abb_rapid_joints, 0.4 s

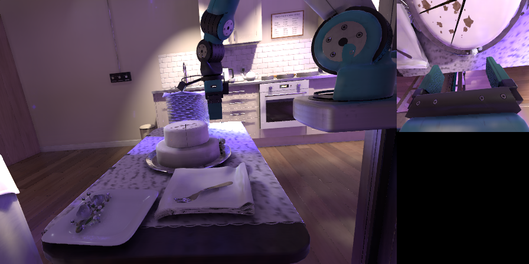R joints 41 25 129 0 26 -44, 495 -332 153, 1 0 -100, 5 -100 0, 88. Torso joints 653. Camera 492 341 266, 9 -96 -25, -99 -7 -9
MoveAbsJ [41.4,25.3,128.6,-0.2,25.8,-44.4], vmax, fine, tool0;
g_MoveTo 88.0;
Set_torso [653.0];

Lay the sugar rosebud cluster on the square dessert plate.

MoveAbsJ [47.5,31.6,128.1,-0.1,20.5,-51.2], vmax, fine, tool0;
